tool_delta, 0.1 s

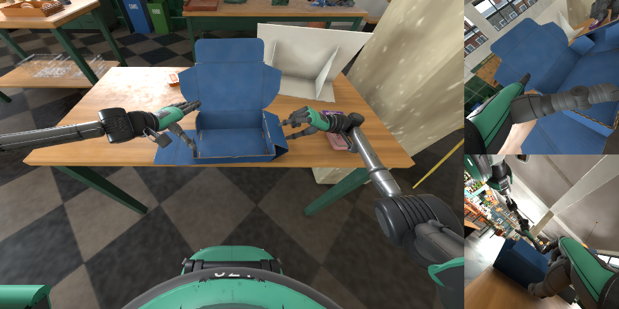R 187 390 380, -85 53 4, -53 -84 -7, 48, tips 15 4 125, 15 90 126, 6 44 75, -10 40 67, -21 39 60. L -162 393 379, 14 95 26, -46 30 -84, 96, tips 119 6 45, 22 -150 88, 4 -158 97, -22 -143 99, -40 -121 88. Base. Head 0 46. Camera 1263, 0 81 58, 100 0 0

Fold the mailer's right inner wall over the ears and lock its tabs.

R500500500500500500499t500500500i500500500m500500500r500500500l500500500 L503506522t500500500i500500500m500500500r499500500l500500500 B500500500
